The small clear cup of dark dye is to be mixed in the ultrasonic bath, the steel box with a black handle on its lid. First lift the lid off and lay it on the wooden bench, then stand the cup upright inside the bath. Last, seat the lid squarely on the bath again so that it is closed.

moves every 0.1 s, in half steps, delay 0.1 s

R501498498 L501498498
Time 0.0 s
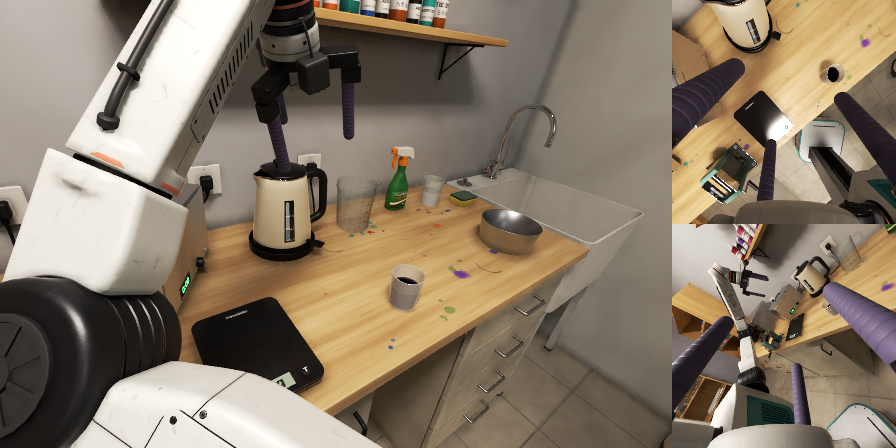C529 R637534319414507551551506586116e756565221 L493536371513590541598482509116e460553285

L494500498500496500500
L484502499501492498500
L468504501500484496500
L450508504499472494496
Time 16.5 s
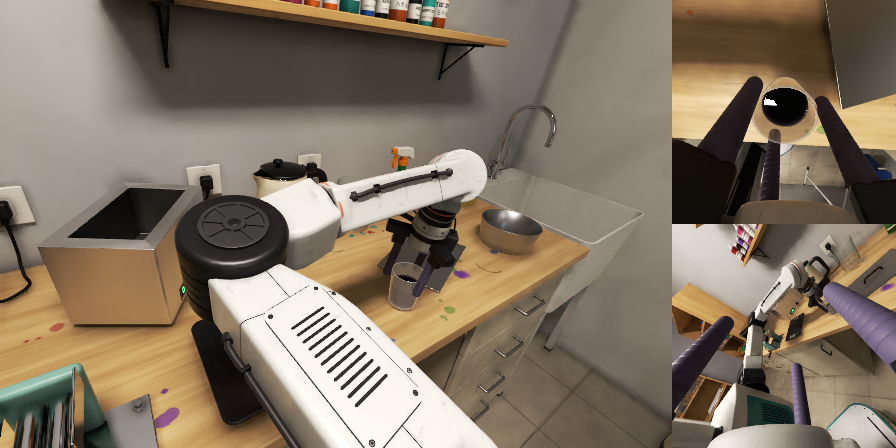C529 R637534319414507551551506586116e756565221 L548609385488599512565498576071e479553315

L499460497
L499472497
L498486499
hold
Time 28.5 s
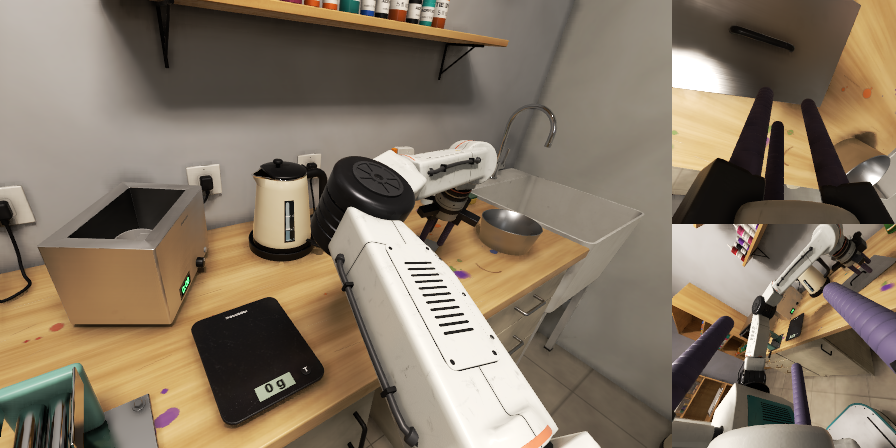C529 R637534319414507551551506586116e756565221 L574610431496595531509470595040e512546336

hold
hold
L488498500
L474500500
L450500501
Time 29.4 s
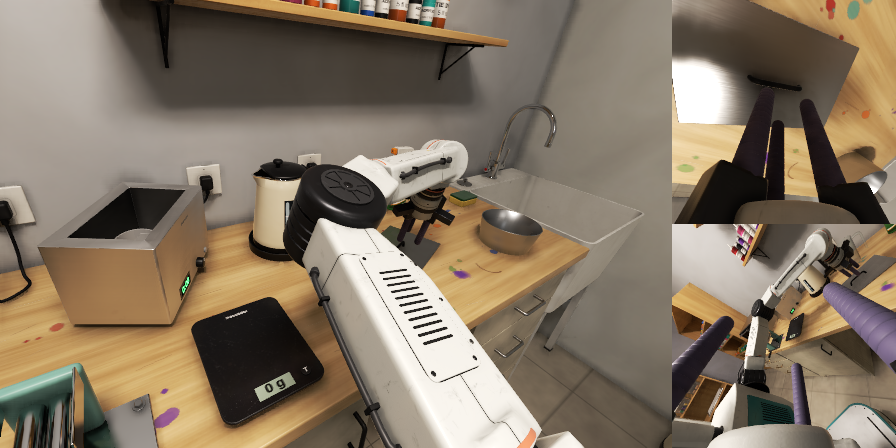C529 R637534319414507551551506586116e756565221 L558612432496595531509470595037e504548333

L483532513500500500490
L496534510
L500530507
L498522506
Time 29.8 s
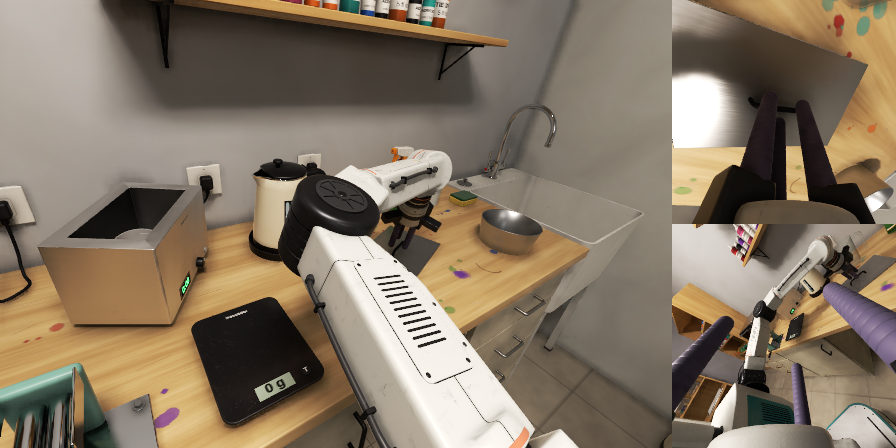C529 R637534319414507551551506586116e756565221 L554619435496595530510470595027e503552333

L498516503
L497510501
hold
hold
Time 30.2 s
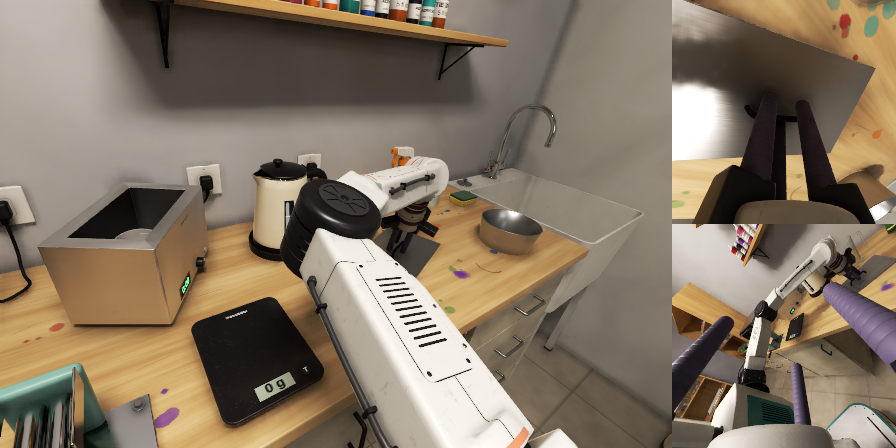C529 R637534319414507551551506586116e756565221 L554622436496595531509470595027e503553334

L501496498500500500473
hold
L499498497
hold
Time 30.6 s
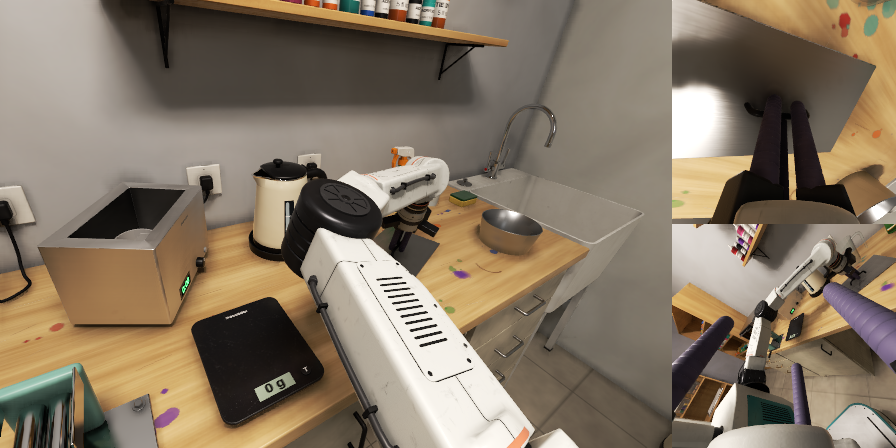C529 R637534319414507551551506586116e756565221 L554622436496595530510470595015e504553334

L498496499
L498484499
L499470497
L499460497e503494499
L499462497
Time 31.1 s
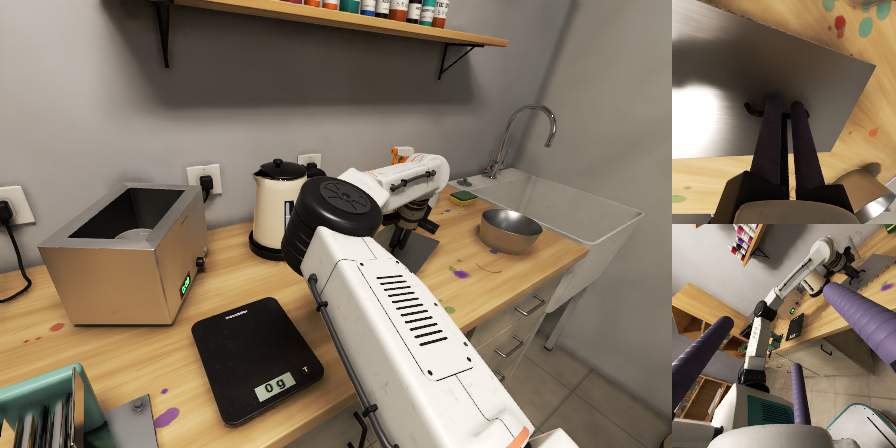C529 R637534319414507551551506586116e756565221 L554620436496595530509470595015e504552334

L499476497
hold
hold
L490494486
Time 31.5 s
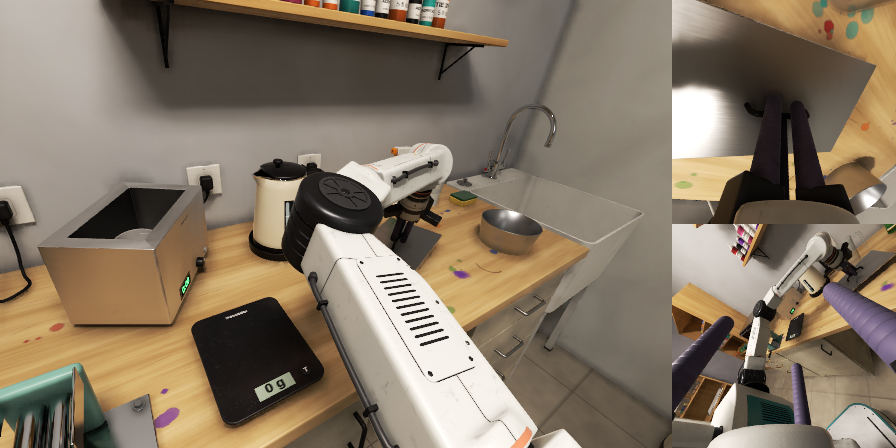C529 R637534319414507551551506586116e756565221 L554615436496595530510470595015e504551333

L478488472
L460480451
L444476432e431498452
L436472422e423504442
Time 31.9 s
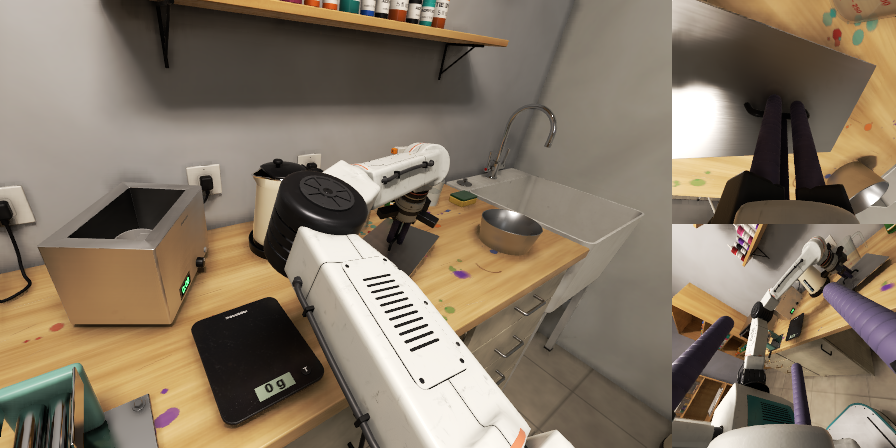C529 R637534319414507551551506586116e756565221 L549613430496595531509469595015e496549329

L433472418498496499500e426504437
L433468418498492499500e435504438
L433468418497490501500e441510437
L435466419497490501500
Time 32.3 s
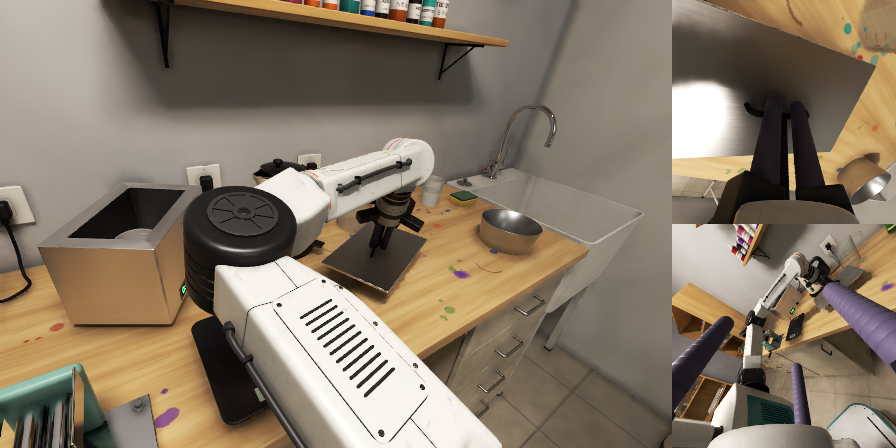C529 R637534319414507551551506586116e756565221 L535607413496595532506469595015e479551314

L435464419499488502500
L434460421499486502500
L434458421497486501500
L434454425497488501500
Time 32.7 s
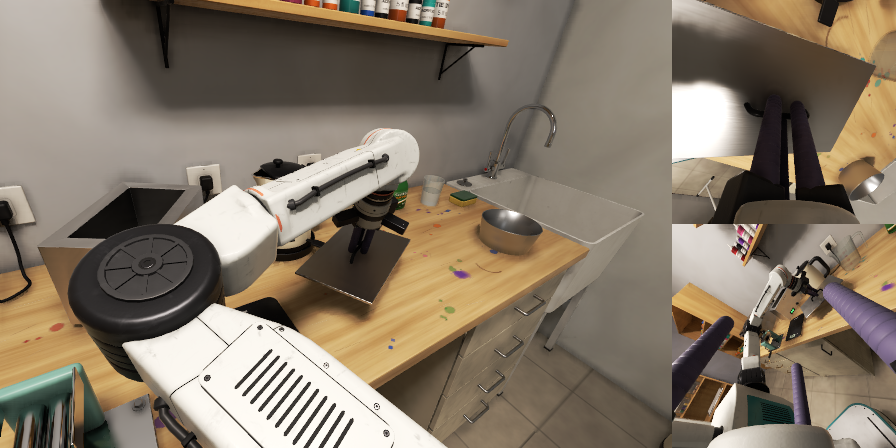C529 R637534319414507551551506586116e756565221 L520600396493595531498468595015e466555298

L430450430497488501500
L427448435497486501500
L425446443497484501500
L417444455499484502500
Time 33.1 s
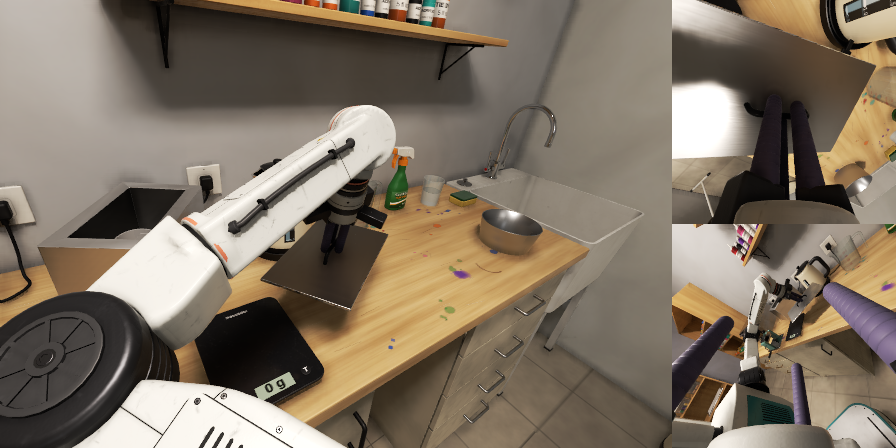C529 R637534319414507551551506586116e756565221 L504590380491595530489469594015e459562285

L410446467499486502500
L404450480499486502500
L402454490499484502500
L398460500499484502500
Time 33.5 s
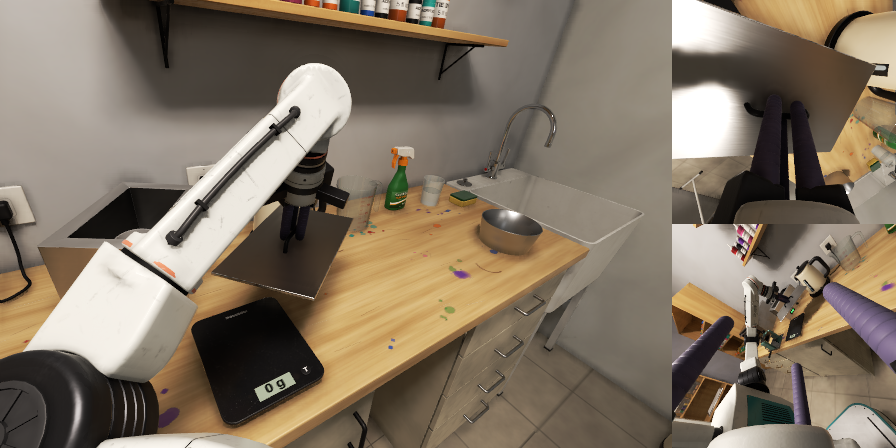C529 R637534319414507551551506586116e756565221 L485579373487595528479469593015e456568279

L396468508499484502500
L394474514501484503500
L395478517501486503500
L396482519501486503500
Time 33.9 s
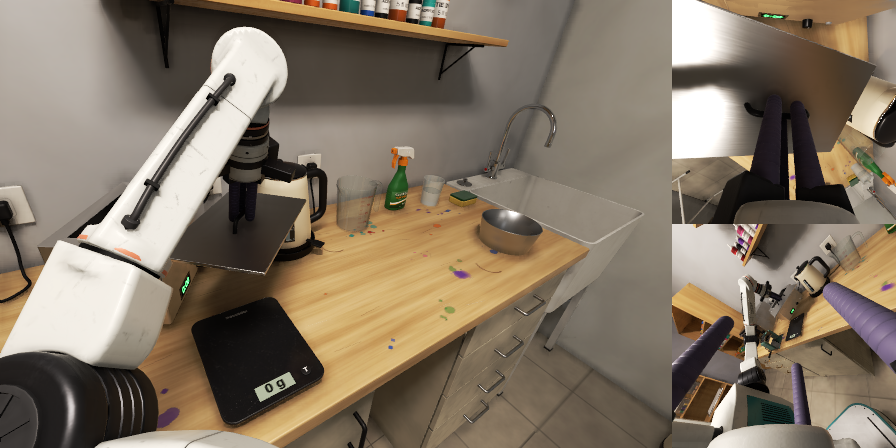C529 R637534319414507551551506586116e756565221 L462573375484595526468470590015e457567279

L396486522501486503500
L395490524502486501500
L397492525503488502500
L400496524502488504500
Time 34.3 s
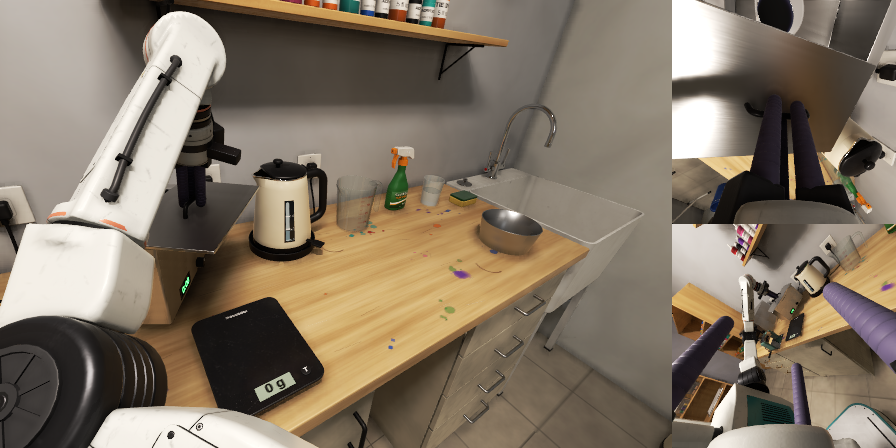C529 R637534319414507551551506586116e756565221 L439571381482596523458471586015e458561283

L405500523501488503500e520470539
L416502521502490504500e520476543
L424506519502492504500
L438508516502494504500
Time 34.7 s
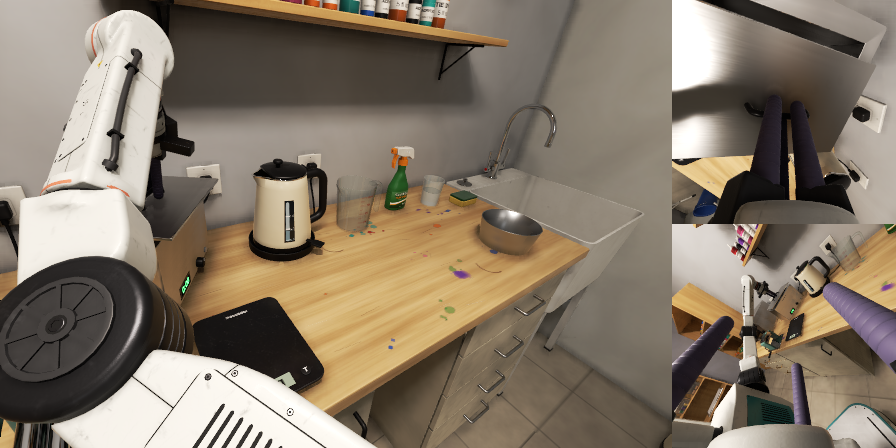C529 R637534319414507551551506586116e756565221 L418572387480596522451471583015e462555291

L461510509501496503500
L482514503
L496516500
L499514497
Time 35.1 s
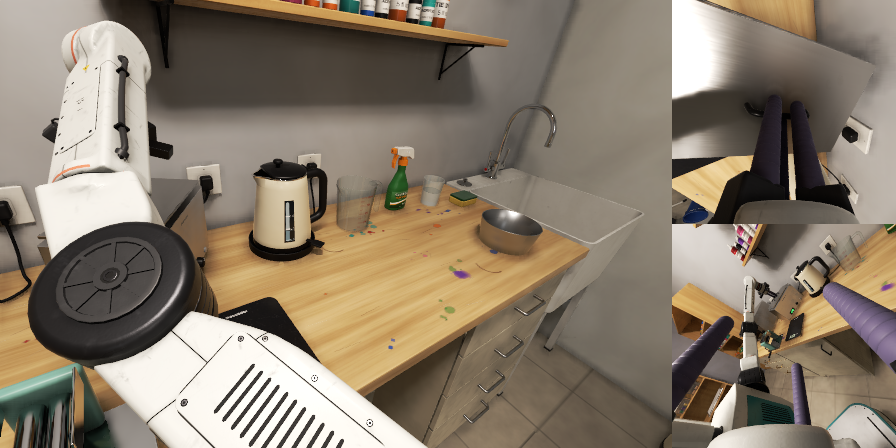C529 R637534319414507551551506586116e756565221 L408575389479595521449471581015e466552296

hold
hold
hold
L504500498502500501510
L504500498502500501507
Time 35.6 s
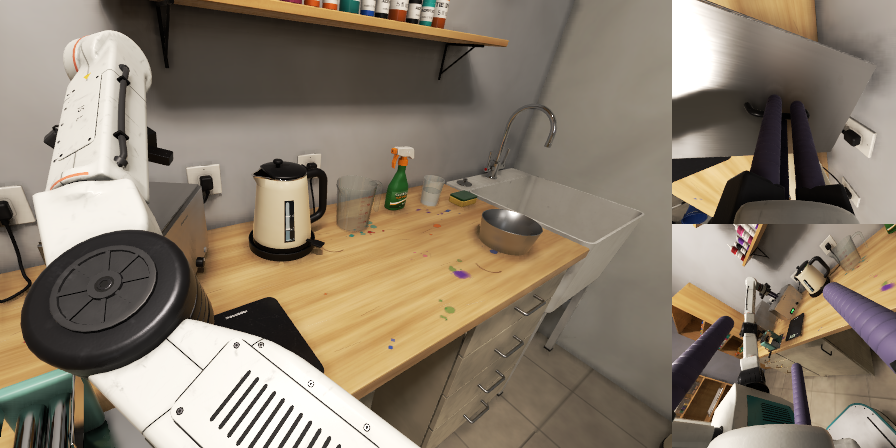C529 R637534319414507551551506586116e756565221 L408577389478595522449470581015e465553295

L501500498
hold
L503490495
L505476492
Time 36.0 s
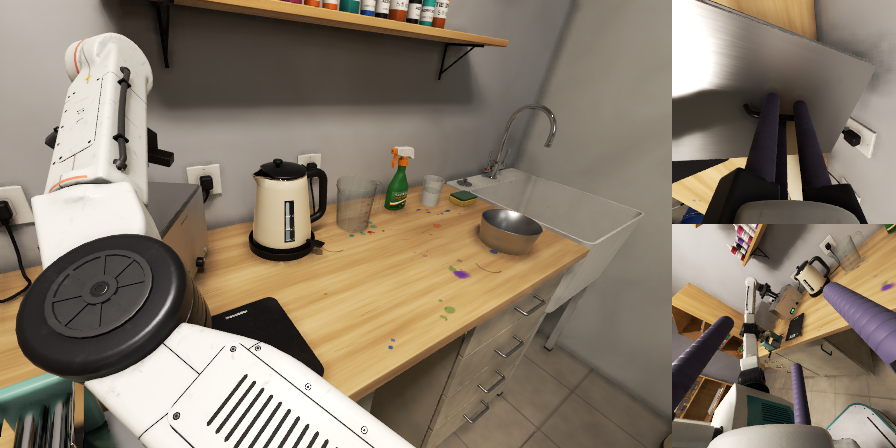C529 R637534319414507551551506586116e756565221 L408578390478595522449470581022e465553295

L514456485500500500506
L526436474
L537436464500500500525
L546456453
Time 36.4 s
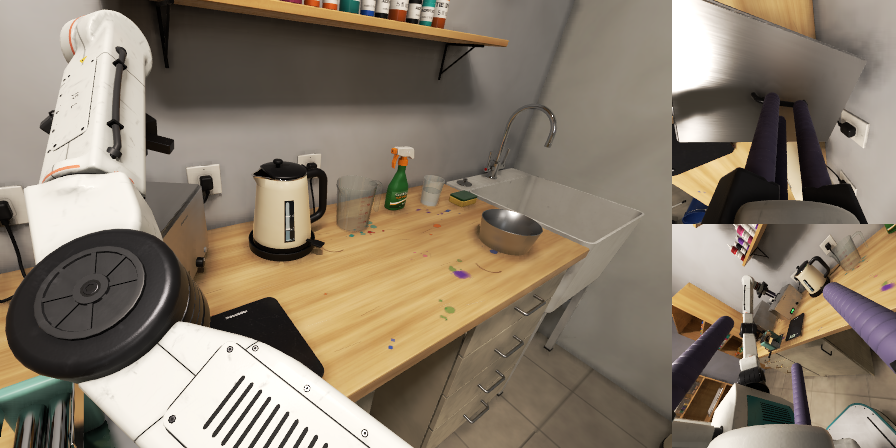C529 R636534319414507551551506586116e756565221 L410571388478595522449470581022e464551293

L551474449498498499519
L555484442
L564486436498500499507
L557488444
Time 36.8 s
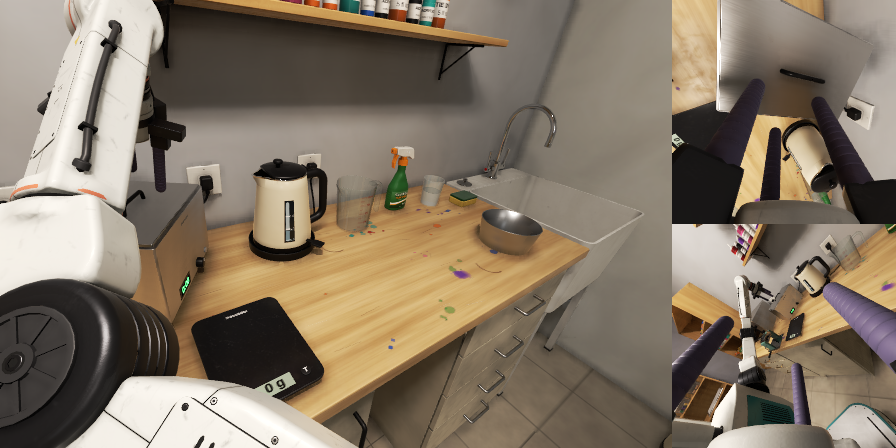C529 R636534319414507551551506586116e756565221 L421563376477595522449469580064e459557284

L541490462
L523494479
L510498492
hold
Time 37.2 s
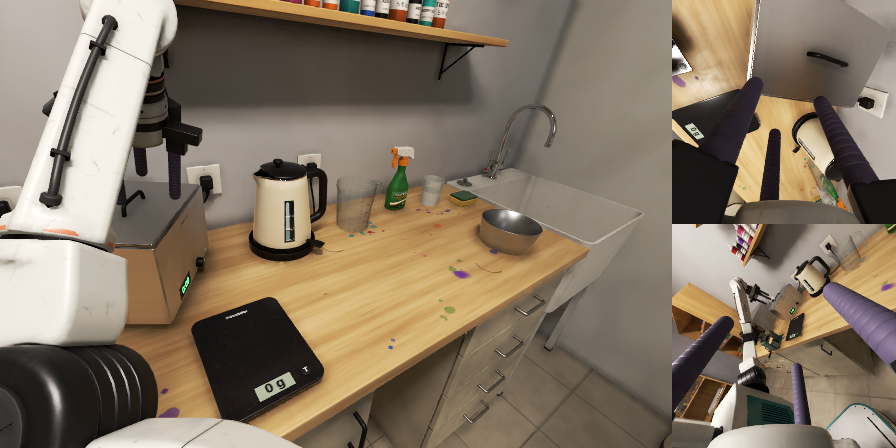C529 R637534319414507551551506586116e756565221 L430561367477595523449469580070e457564279

hold
hold
hold
hold
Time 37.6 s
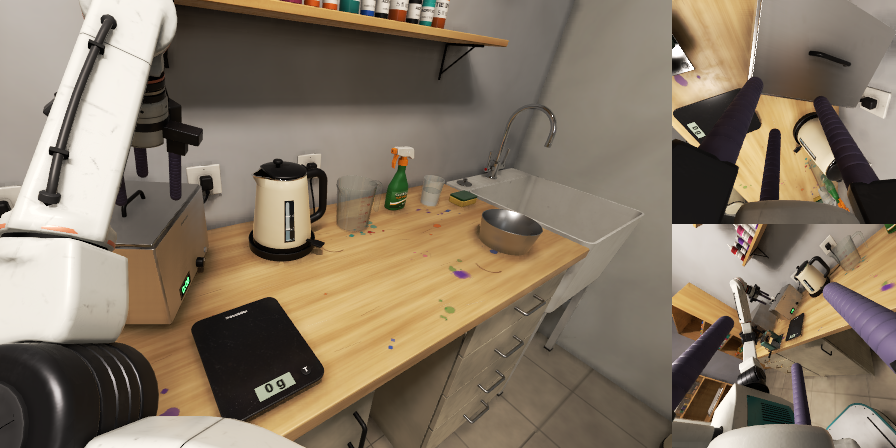C529 R637534319414507551551506586116e756565221 L430561367478595522449470580070e457563279

L506496494
hold
L505496496
hold
hold
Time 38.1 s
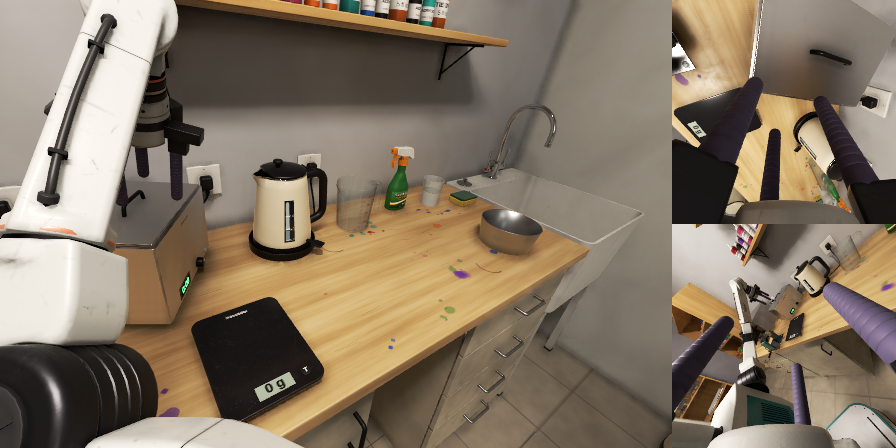C529 R637534319414507551551506586116e756565221 L431561367478595522449470580070e457563279

hold
hold
hold
hold
